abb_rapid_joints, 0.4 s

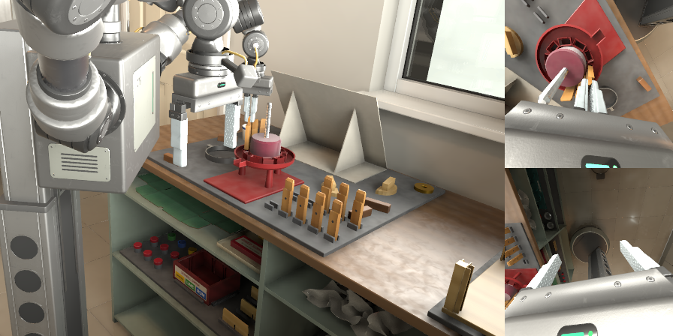R joints 161 51 -113 141 -79 52 -149, 300 -320 328, 1 0 -100, -58 -82 0, 110. L joints 140 47 -125 140 -67 24 -101, 365 305 202, 0 0 -100, -99 16 0, 5. Torso joints 680. Base. Camera 363 -1053 598, 1 93 -38, 100 2 8
T_ROB_R: MoveAbsJ [160.8,51.5,-113.4,141.1,-79.1,52.4,-149.1], vmax, fine, tool0;
T_ROB_R: g_MoveTo 110.0;
T_ROB_L: MoveAbsJ [140.4,46.5,-125.0,140.3,-67.3,24.1,-101.0], vmax, fine, tool0;
T_ROB_L: g_MoveTo 5.5;
Set_torso [680.1];
Set_base [0.0,0.0,0.0];

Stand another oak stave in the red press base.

T_ROB_L: MoveAbsJ [138.5,46.6,-125.3,140.4,-66.9,22.4,-101.5], vmax, fine, tool0;
T_ROB_L: g_MoveTo 0.0;
Set_base [0.1,0.0,0.0];
